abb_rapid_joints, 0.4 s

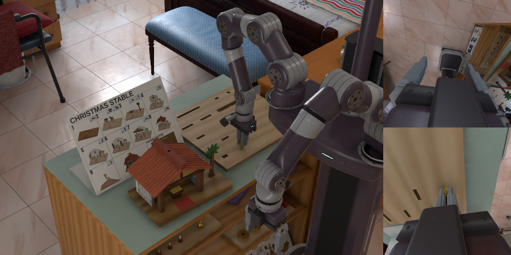R joints 93 50 43 113 0 -26 88, 49 -379 50, 0 1 -100, 3 100 1, 7. L joints -6 40 3 92 0 45 6, 510 144 293, 0 0 -100, 0 -100 0, 94. Torso joints 828. Base. Camera 1380 829 1523, -52 -59 -62, -75 66 0
T_ROB_R: MoveAbsJ [93.5,49.7,42.9,113.4,0.1,-25.7,88.4], vmax, fine, tool0;
T_ROB_R: g_MoveTo 7.5;
T_ROB_L: MoveAbsJ [-5.6,40.0,3.1,92.2,0.0,44.7,5.6], vmax, fine, tool0;
T_ROB_L: g_MoveTo 94.0;
Set_torso [828.3];
Set_base [0.0,0.0,0.0];

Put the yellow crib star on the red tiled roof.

T_ROB_R: MoveAbsJ [93.2,46.1,42.5,116.6,0.1,-25.0,88.7], vmax, fine, tool0;
T_ROB_R: g_MoveTo 0.0;
